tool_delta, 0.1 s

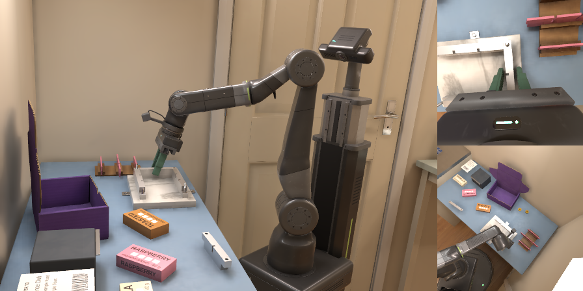R -164 441 1285, -32 94 -10, -28 1 96, 28. Base. Camera 487, 2 26 96, 100 -7 0

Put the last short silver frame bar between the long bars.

R508497477500501499510 B500500500
